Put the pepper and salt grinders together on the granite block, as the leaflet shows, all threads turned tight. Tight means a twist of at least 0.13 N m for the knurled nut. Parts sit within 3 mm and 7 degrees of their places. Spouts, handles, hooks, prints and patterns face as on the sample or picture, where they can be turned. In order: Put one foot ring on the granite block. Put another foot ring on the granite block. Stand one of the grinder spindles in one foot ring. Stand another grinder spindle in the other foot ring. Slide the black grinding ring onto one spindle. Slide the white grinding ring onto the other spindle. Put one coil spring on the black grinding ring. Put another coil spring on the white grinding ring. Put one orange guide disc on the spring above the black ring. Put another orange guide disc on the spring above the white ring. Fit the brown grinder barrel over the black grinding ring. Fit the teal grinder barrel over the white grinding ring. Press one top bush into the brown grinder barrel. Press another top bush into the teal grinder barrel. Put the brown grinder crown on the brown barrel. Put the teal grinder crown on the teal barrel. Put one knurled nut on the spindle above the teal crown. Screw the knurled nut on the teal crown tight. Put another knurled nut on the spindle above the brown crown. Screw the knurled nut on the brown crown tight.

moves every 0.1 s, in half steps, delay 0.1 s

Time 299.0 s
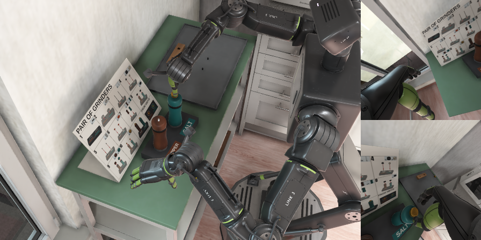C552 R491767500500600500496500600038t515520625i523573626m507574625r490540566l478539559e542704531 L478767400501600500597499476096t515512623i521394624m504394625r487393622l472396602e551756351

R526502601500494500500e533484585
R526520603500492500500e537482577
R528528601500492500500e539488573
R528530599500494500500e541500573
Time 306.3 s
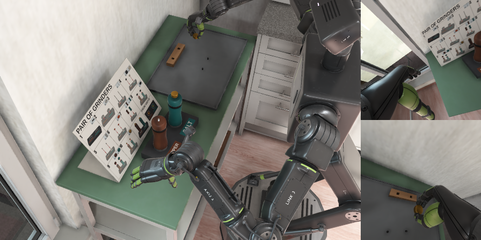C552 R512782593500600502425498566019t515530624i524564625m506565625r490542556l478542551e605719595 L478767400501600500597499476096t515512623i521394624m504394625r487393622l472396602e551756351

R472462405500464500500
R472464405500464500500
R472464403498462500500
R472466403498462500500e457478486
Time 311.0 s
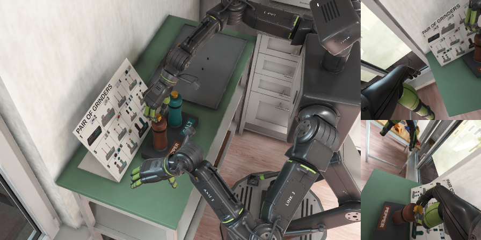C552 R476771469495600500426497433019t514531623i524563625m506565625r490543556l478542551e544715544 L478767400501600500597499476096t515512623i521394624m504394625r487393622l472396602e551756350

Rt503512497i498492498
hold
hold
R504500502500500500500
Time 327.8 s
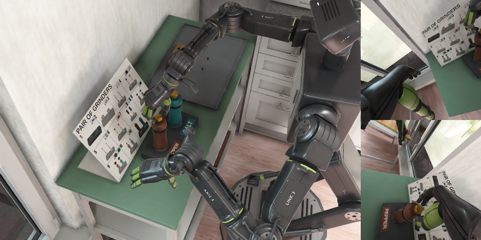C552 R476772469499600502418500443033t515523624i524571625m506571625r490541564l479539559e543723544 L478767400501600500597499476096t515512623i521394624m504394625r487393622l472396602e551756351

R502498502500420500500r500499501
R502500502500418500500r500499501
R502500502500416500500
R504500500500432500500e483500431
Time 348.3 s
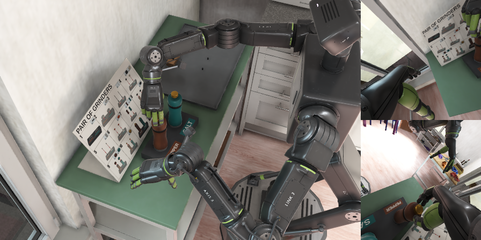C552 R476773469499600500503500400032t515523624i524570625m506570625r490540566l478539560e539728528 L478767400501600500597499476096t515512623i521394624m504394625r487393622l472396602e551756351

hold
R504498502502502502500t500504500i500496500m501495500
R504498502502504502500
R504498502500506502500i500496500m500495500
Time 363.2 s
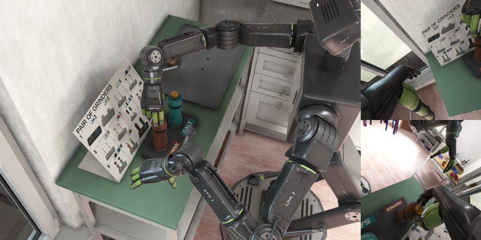C552 R477773469499600501503501400033t515523624i524571626m506571625r490541566l479539560e539729528 L478767400501600500597499476096t515512623i521394624m504394625r487393622l472396602e551756350

R504498502500502500500t500505500i500493500m500495500
R502498500500504502500e500494502
R502498500500506502500t500505500m500495500
R504496502500510500500t500501500i500497500m500499500
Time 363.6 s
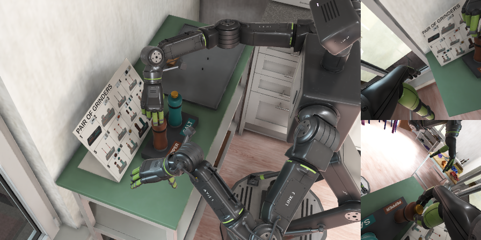C552 R476773469498600501501501400024t515527624i524565626m506566625r490541566l479539560e539729528 L478767400501600500597499476096t515512623i521394624m504394625r487393622l472396602e551756350

R504498504500528500500t501506499i499495499m500498499r500500499l500500499
R502498504500548502500t501511497i499493498m500495498r500500497l500500497
R504498502500564502500t501512497
R504496502500576502500t502512497i499492498m500494498r500500497l501500497e514470550 Le496500502
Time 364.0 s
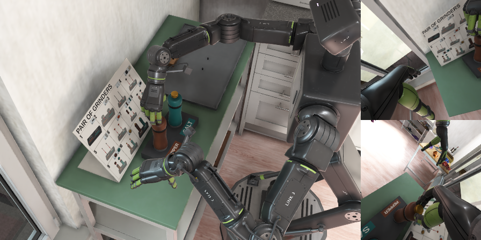C552 R476773469498600502474501403020t514529624i524563626m506564625r490541564l479539558e541729536 L478767400501600500597499476096t515512623i521394624m504394625r487393622l472396602e551756350

R504496502498578500500t502509498i499494498m500496499r500500497
R504496500498578500500t503510498i499493498m500495499l501501498
R504498498498578500500r500500497l500500498e500480500
R502496500498582502500i498494498l500500498e493510486
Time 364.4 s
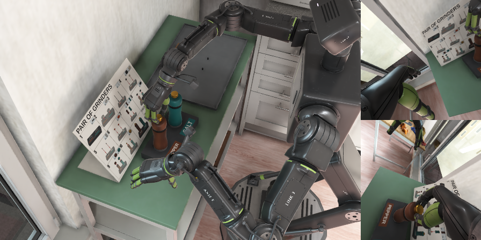C552 R477773469498600502426500433019t514529624i525562626m506564625r490541560l479540555e543721544 L478767400501600500597499476096t515512623i521394624m504394625r487393622l472396602e551756350

R502496500500590502500t503507498i498496499m500497499r500501497l500500498
R502496500500594502500t502505499m500498499
R502496500500596502500t502504499i499497499m500499499r499501500l500501500
R502496500500596502500
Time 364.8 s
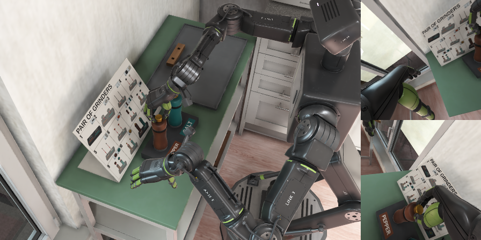C552 R477773469499600502400499494020t515528624i524563626m506564625r490541557l479540553e541721538 L478767400501600500597499476096t515512623i521394624m504394625r487393622l472396602e551755350

R502496500500594500500r500500502l500500501e485516413
R504496500500592500500t502507499i500495499m500497499
R504496502500586500500t502509498m500496499r500501500e495504406
R504496502500568500500t502510498i499494499r500501498l500501499 Le496508504
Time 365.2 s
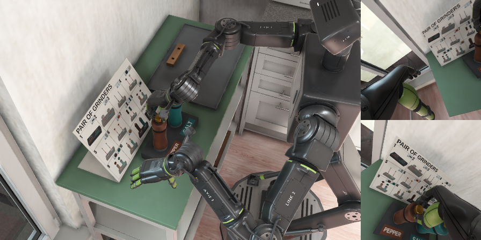C552 R477773468499600501420499559020t515529624i524563626m507564625r490541559l478540554e539723521 L478767400501600500597499476096t515512623i521394624m504394625r487393622l472396602e551755350

R504496502500546500500t502507499i499495499m499497499l500501498e502500440
R506498502500522500500t502504499i499496499m499498499l500501499
R504496502500508500500m500498499r500500501l501500501
Rt502503499r500499502l501499502
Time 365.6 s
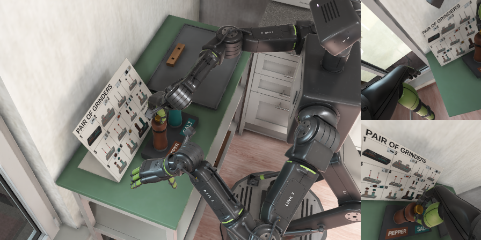C552 R477773468500600501440499580020t515528625i524563626m506564625r490542557l478541552e539723510 L478767400501600500597499476096t515512623i521394624m504394625r487393622l472396602e550756351

Ri499497499m500499500r500499503l501499502
R504496502500498500500t501502500i499498500r500500501
R504496502500496500500t500501500i500499500m500499500r500501499l500500499
R502496502500492500500t500499500i500501500m500501500
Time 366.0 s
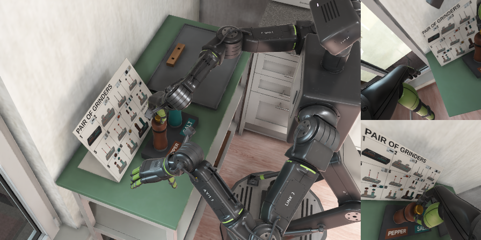C552 R477773468500600501440499580021t515527625i524563626m506564626r490542560l479540554e539723510 L478767400501600500597499476096t515512623i521394624m504394625r487393622l472396602e551756351

R502496502500472500500t500497500i500503500m500503500l500501499
R504494504500450500500t500495500i500505500m500505500
R504494506500428500500i500507499m500506500r500500502l500500502e501488574
R502496504500414500500t500498500m500503500
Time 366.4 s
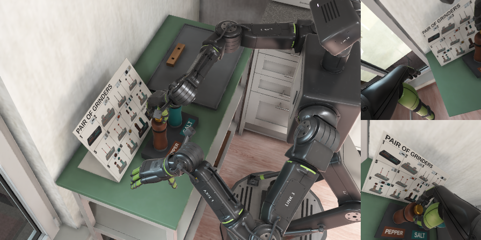C552 R477773468500600502420499560029t515523625i524568626m506568626r490542559l478541553e538722517 L478767400501600500597499476096t515512623i521394624m504394625r487393622l472396602e551756351

R502496502500406498500i500502500r500497504l501498503
R504498502500404498500r500498505l500499504e515508579
R502498502498406498500i500499500r500498503l500499504
R502498502498406498500r500500502l500500502e514512556
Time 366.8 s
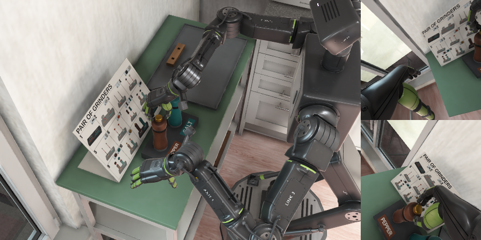C552 R477772469499600503400499494033t515522625i524571626m506571626r490540564l478539558e541722535 L478767400501600500597499476096t515512623i521394624m504394625r487393622l472396602e551756351

R502498502498410500500r500500502l501500501e511508540
R502498502498418500500
R502500502500422498500
R500498502500420498500
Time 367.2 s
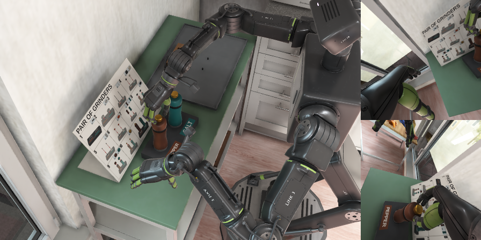C552 R477772469498600502425500434033t515522625i524570626m506571626r490540566l479539559e543724544 L478767400501600500597499476096t515512623i521394624m504394625r487393622l472396602e551756350

R502498502498418500500
R502500502498416500500e486516450
R502502502500420500500
R504500500500438500500
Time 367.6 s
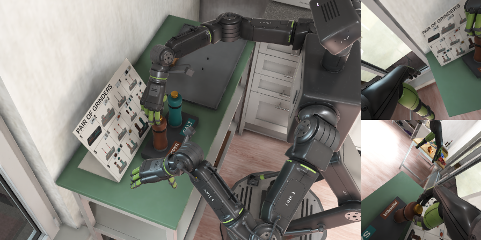C552 R476773469499600501477501403033t515522625i524570626m506570626r490540566l479539559e542730538 L478767400501600500597499476096t515512623i521394624m504394625r487393622l472396602e551756350

R506502500500458500500e490492446
R504498502500480502500
R502496504500494502500
hold
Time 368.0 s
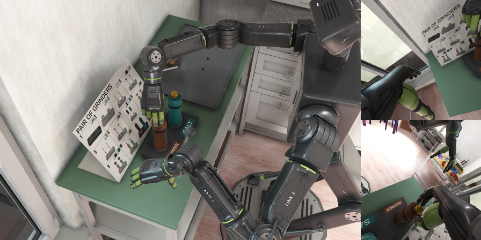C552 R477773469498600501503501400033t515522625i524570626m506570626r490540566l479539559e539729528 L478767400501600500597499476096t515512623i521394624m504394625r487393622l472396602e551756350

hold
R504498500500504500500t500506500i500494500m500494500
R504498500500506500500
R504498502500506500500t500506500i500494500m500494500
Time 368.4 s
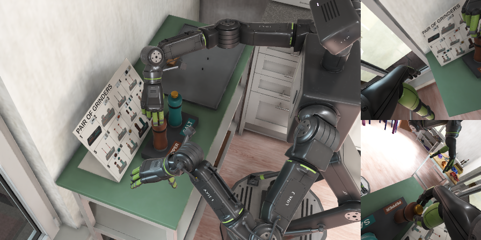C552 R477773469498600500501500400027t515525625i524567626m506567626r490540566l479539559e539729528 L478767400501600500597499476096t515512623i521394624m504394625r487393622l472396602e551756350

R502498502500510500500t500504499i499497499m500498499r500501500
R502498502500528502500t501508498i499496499m500496499r500501498l500500499
R502498502500548502500t502513496i499494498m500495497r500500497l500500497
R504498504500564500500t502513496m500494497e512486554
